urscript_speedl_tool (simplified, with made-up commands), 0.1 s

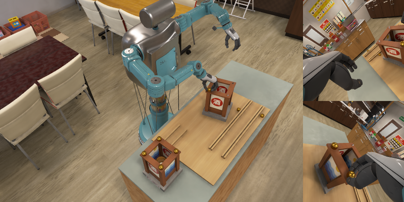R 271 1047 1063, -1 100 -1, 100 1 -7, 18, tips 15 32 123, 23 64 125, 6 65 124. L 459 947 1350, 0 100 -1, -73 0 69, 35, tips 15 -22 124, 24 -72 125, 6 -71 125. Base. Camera 2101, -7 73 68, 100 10 0

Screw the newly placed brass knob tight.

right: speedl(in_tool([0.004, 0.001, 0.001, 0.00, 0.02, 2.01]), a=5)
right: rq_move(248)
right: set_thumb([0.000, 0.000, 0.000])
right: set_index([0.000, -0.013, -0.004])
right: set_middle([0.000, 0.000, 0.000])
left: speedl(in_tool([0.000, 0.000, 0.000, 0.00, 0.00, 0.00]), a=5)
left: rq_move(163)
left: set_thumb([0.000, 0.000, 0.000])
left: set_index([0.000, 0.000, 0.000])
left: set_middle([0.000, 0.000, 0.000])
set_base([0.000, 0.000, 0.00])
